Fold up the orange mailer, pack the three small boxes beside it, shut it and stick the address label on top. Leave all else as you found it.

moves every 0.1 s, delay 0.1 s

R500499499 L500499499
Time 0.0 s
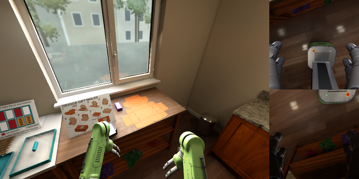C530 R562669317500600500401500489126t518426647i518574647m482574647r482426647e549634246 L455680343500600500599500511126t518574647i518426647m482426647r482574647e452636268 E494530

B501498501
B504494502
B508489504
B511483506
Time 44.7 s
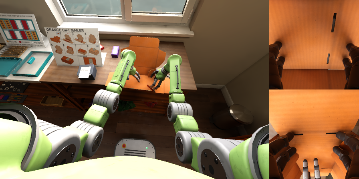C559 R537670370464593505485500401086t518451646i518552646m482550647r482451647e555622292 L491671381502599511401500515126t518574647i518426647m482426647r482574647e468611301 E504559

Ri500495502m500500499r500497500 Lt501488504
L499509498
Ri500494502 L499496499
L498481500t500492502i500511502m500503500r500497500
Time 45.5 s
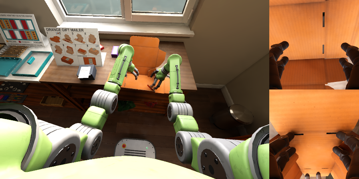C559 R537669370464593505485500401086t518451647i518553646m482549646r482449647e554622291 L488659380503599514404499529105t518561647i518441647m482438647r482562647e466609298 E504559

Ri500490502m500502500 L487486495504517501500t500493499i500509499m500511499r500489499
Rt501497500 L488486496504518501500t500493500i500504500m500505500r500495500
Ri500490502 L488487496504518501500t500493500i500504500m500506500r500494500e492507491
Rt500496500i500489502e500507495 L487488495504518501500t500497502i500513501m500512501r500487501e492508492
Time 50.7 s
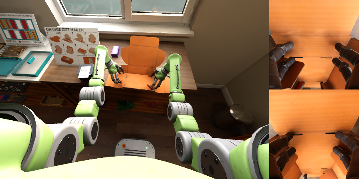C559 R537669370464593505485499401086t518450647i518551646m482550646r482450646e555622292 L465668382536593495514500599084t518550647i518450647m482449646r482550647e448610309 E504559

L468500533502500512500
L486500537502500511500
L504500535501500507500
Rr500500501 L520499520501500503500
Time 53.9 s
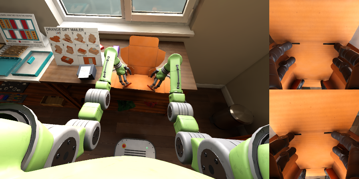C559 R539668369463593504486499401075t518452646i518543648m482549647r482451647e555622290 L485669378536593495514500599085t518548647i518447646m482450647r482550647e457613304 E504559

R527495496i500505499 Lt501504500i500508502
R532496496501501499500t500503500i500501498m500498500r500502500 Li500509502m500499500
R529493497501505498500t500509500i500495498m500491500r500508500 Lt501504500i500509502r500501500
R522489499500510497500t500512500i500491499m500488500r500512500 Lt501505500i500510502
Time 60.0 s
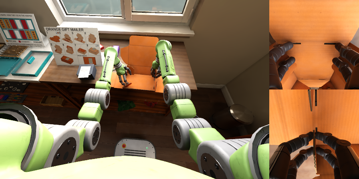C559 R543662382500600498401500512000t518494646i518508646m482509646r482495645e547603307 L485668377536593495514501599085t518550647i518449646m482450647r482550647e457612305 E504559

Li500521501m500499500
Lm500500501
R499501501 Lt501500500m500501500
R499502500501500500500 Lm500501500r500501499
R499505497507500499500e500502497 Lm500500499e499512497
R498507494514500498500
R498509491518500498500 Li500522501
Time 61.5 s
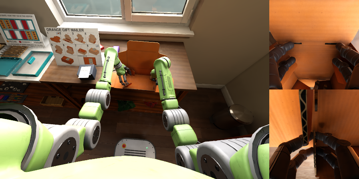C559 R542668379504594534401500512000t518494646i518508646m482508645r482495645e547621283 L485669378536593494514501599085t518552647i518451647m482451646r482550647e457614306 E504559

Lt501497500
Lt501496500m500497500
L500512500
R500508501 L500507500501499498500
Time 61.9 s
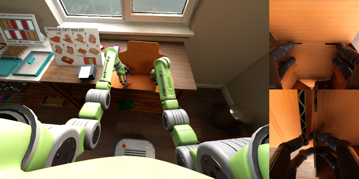C559 R542668379504594534401500512000t518494646i518508646m482508645r482495645e547621283 L485669378536593494514501599085t518552646i518451647m482450647r482550647e457614306 E504559

L498501500501498498500t500495501i500519500
L491497501
L482495502502499499500t500498500i500507500m500499500
Rt500513493i500481490m500487495r500512495 L473494503t500501500i500489500
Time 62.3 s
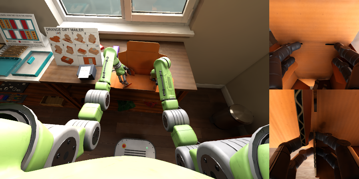C559 R542668378504594534401500512000t518494646i518508646m482508644r482495645e547621281 L483668376537593494512501599063t519547647i518468647m482449647r482550647e455614303 E504559

L468496502500499500500t500499500i500503500m500502500r500498500
L470496497499495501500t500494500i500504500m500508500r500491500
L475495490499490503500t500488500i500505500m500512500r500488500
L484494482498486505500t500489500i500503500m500512500r500488500
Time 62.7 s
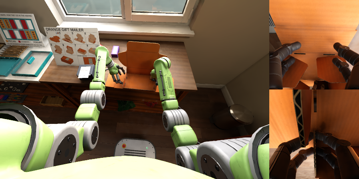C559 R542668378504594534401500512000t518494646i518508646m482508644r482494645e547621281 L470666376537593496507501600059t519544647i518468647m482453647r482546647e450615300 E504559

L491494477497484505500t500489500m500512500r500488500
L495494476497483505500t500495500m500511500r500490500
L495494476497482505500t500495500m500505500r500495500
L495494476497483505500t500499500m500501500r500499500
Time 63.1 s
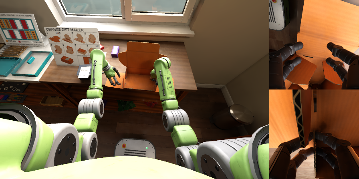C559 R542668378504594534401500512000t518494646i518508646m482508645r482494645e547621281 L465664367530595502482504598046t519532647i518470647m482467647r482533647e451618288 E504559

L495495476496483505500t500494499i500507498m500506499r500494499
L495495476496482505500t500499500i500500499m500503500r500498500
L495495476497482506500i500499500m500502500
L497495477497482505500
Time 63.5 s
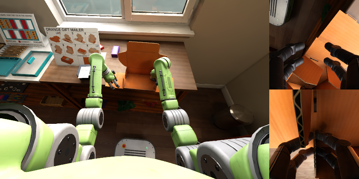C559 R542668378504594534401500512000t518494646i518508646m482508644r482494645e547621281 L463661357522597505456505590040t519529647i518473646m482471646r482529646e452618277 E504559

Ri500480489m500488496r500512496 L500496479496483504500t500497500i500502501m500502500r500498500
L503497481496483504500t500494500i500505500m500505500r500495500
L506499483496482504500
L509500485497482503500t500496500i500504500m500505500r500495500
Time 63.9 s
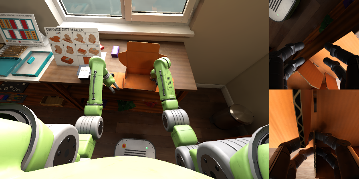C559 R542668378504594534401500512000t518494646i518508646m482508645r482494645e547621281 L462660348514599506434505575036t519525647i518474647m482473646r482527647e453617269 E504559

L511501486497482503500t500496499i500506499m500505499r500495499
L513501486497482503500t500490497i500514496m500512496r500487496
L513502487497482503500t500501500i500501500m500501500r500499500
L513502487497482503500t500503501i500496501
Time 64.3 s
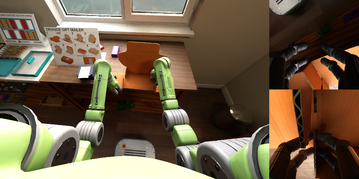C559 R542668378504594534401500512000t518494646i518508646m482508645r482494645e547621281 L467660342508600505416504554018t519518645i518483645m482482644r482518645e454616264 E504559

L513502487497482502500i500493502
Re500499502 L513501487497482502500m500497501e502502495
L513501488497483503500e502503497
L513501494498484503500e503500501
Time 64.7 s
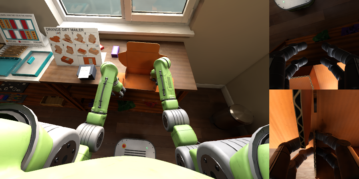C559 R542668378504594534401500512000t518494646i518508646m482508645r482494645e547620281 L472660337503600502404502529029t519523647i518477646m482478646r482522646e455615262 E504559

L512501501498485502500e504498507
L509500512498491501500
L507499521499497500500
L505499526
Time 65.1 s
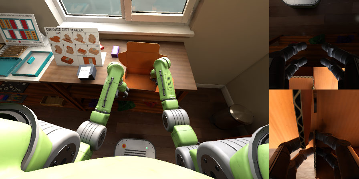C559 R542668378504594534401500512000t518494646i518508646m482508645r482494645e547621281 L477661339500600500401500512029t519523647i518477647m482477646r482522646e458614268 E504559

L504497525
L502489518
L500481509502500500500
Rt500514493m500489496r500511496 L498472501503500499500
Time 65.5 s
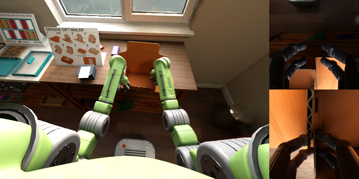C559 R542668378504594534401500512000t518494646i518508646m482508645r482494645e547621281 L478658348500600500401500512029t519523647i518477647m482477646r482522646e459611275 E504559

L497468499504500499500
L499477515504500500500
L501490535503500500500
L502498548503500500500
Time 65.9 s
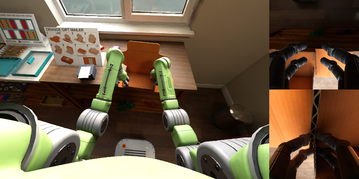C559 R542668378504594534401500512000t518494646i518508646m482508645r482494645e547621282 L477647353501600505401500512029t519523647i518477647m482477646r482522646e460607281 E504559

L502500550504500500500
L502501545504500500500
Re500499502 L502500537504500499500e504499530
L502500522
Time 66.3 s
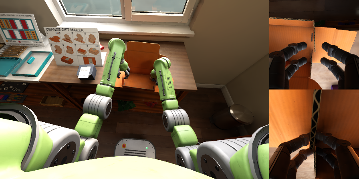C559 R542668378504594533401500512000t518494646i518508646m482508645r482494645e547620281 L478648373501600508401500512029t519523647i518477647m482477646r482522646e462604296 E504559

hold
hold
hold
hold
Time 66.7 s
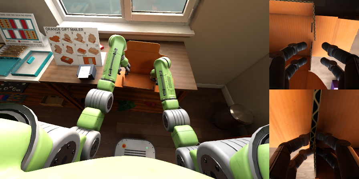C559 R542668378504594533401500512000t518494646i518508646m482508645r482494645e547620281 L479647377502599510401500512029t519523647i518477647m482477646r482522646e462604297 E504559

hold
L500500499
L500500498
Rt500514492i500479488
hold
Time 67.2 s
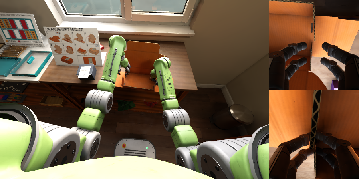C559 R542668378504594533401500512000t518494646i518508646m482508645r482494645e547620281 L478647376502599510401500512029t519523647i518477647m482477646r482522646e462605297 E504559

L500499500
Ri500480489m500490497r500510496 L500501500499500500500t500498500i500502500m500502500r500499500
Rt501513493i500482490m500492498r500509497 L501509502496501501500t500496499i500505499m500505499r500495499
Rt501512494i500483491m500493498r500508497 L503518504494502501500t500499500i500502500m500502500r500499500
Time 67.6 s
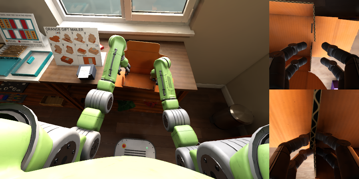C559 R542668378504594534401500512000t518494646i518508646m482508645r482494646e547620281 L479649377501600508401500512026t519521647i518479646m482479646r482521646e463604298 E504559

Rt500511494i500484491m499494498 L504521505493502501500
Ri500484492 L504521504493502501500
Rt500510495i500485492 L502518502495501501500
Ri500485493r500507498 L501516500496500501500i500499500
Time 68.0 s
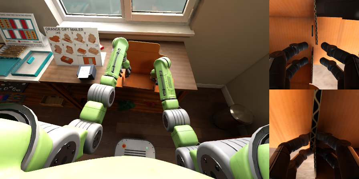C559 R542668378504594533401500512000t518494646i518508646m482509646r482494645e547620280 L480658378500600498401500515025t519521647i518480646m482480646r482521646e464603304 E504559

L500515499497500500500
Ri500486493 L500513499497500500500t500497500i500502500m500502500r500498500
L500509499t500495500i500505500m500504500r500496500
L501502500t500495500m500504500
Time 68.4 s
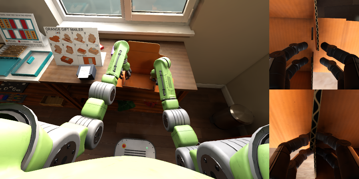C559 R542668378504594533401500512000t518494646i518508646m482509646r482494646e547620281 L480663378499600493401500515022t519519647i518481646m482481646r482520646e465603307 E504559

L502500499t500495500i500505500m500504500r500496500
Lt500495500i500505500m500504500r500496500
L501499499t500495500i500505500m500504500r500496500
L501499499t500495500i500505500m500505500r500496500
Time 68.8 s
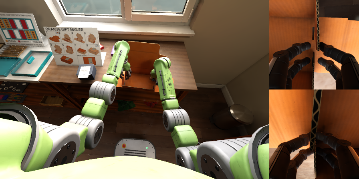C559 R542668378504594533401500512000t518494646i518508646m482509646r482494646e547620281 L481663378499600493401500515010t519512647i518487647m482486646r482515646e465603307 E504559

L502500499t500495500i500505500m500505500r500496500
L502500498t500495500i500505500m500505500r500496500
Lt500495500i500505500m500505500r500496500
L501499499t500499500i500501500m500505500r500496500
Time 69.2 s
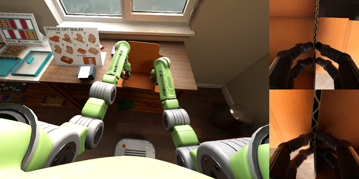C559 R542668378504594533401500512000t518494646i518508646m482509646r482494646e547620281 L481663378499600493401500515001t519508647i518491647m482491647r482511646e465603306 E504559

Rt500509495m500495498 L502500499m500505500r500496500
L502500499t500497499i500504499m500501500r500499500
L502500499t500493497i500509496m500505497r500494497
L502500498t500489495i500514494m500510494r500489494
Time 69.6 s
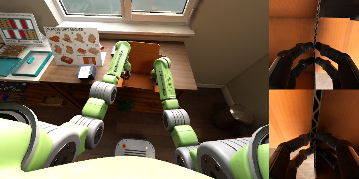C559 R542668378504594533401500512000t518494646i518508646m482509645r482494646e547620281 L482663378499600493401500515000t519507647i518492647m482493647r482509647e465603306 E504559

R500503498499498500500 L501499495500499500500m500511494r500489494
R499503497499496500500 L500499491500497500500r500490495
R499503496499496500500 L499499488500496500500t500491496r500490496
R499504495499496500500 L499499488500496500500m500510496
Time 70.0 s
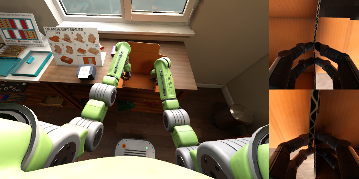C559 R542668377502594533400500508000t518494646i518508646m482509645r482494646e547620280 L482663374499600493401500511000t519506647i518492647m482494646r482508646e465604303 E504559

R499503495499496500500 L499499488500496500500
R499503496499496500500 L499500489500496500500
R499503497499497500500 L502502493504497500500
Rt500507497i500490495m500496499r500506498 L505504497508499500500
